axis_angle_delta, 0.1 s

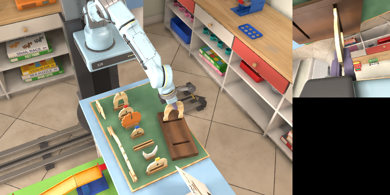R 682 116 137, 7 34 -94, -98 21 0, 5. Camera 1331 -326 1021, -61 29 -73, 43 90 0

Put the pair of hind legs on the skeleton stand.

position: -0.1 0.0 -1.0; rotation: -0.99 -0.12 0.00 0.5; gripper: 0.0
